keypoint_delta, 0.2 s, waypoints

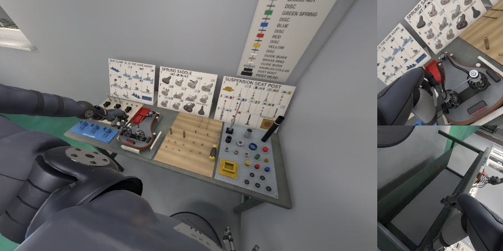R 234 746 -12, 52 30 80, -86 22 47, 96, tips 15 -12 123, 21 106 124, 4 106 125, -13 107 122, -28 104 102. L -361 526 463, 1 100 0, -35 0 -94, 1, tips 17 -34 106, 19 -55 108, 7 -45 63, -10 -42 56, -22 -42 51. Head 32 49. Camera 1449, 0 75 66, 100 0 0

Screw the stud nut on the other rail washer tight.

R500500500t500500500r500500500 L500501499501500507498500498t502493496i501508496m500500500r500500500l500500500
